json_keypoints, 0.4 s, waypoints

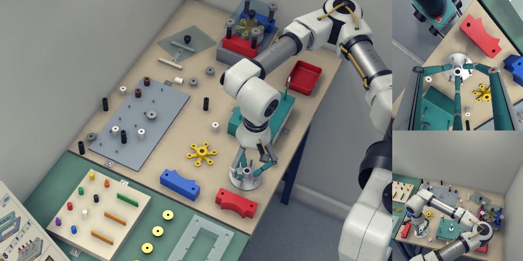R 381 -113 21, 0 0 -100, 96 28 0, 31, tips 0 -22 199, 19 11 200, -19 11 200. Base. Camera 48 793 1439, 29 -53 -80, -85 -52 4
{"arm": {"points": [381.2, -113.3, 141.2, 356.6, -120.0, 21.2, 405.2, -105.8, 21.1], "thumb": [0.0, -21.8, 199.4], "index": [18.7, 10.9, 199.7], "middle": [-18.7, 10.9, 199.8]}, "base": [0.0, 0.0, 0.000]}

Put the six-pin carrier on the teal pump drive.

{"arm": {"points": [381.3, -112.7, 142.2, 362.4, -118.2, 22.2, 399.4, -107.3, 22.1], "thumb": [0.0, -16.0, 198.4], "index": [11.0, 6.5, 197.8], "middle": [-11.0, 6.5, 197.8]}, "base": [0.0, 0.1, 0.000]}
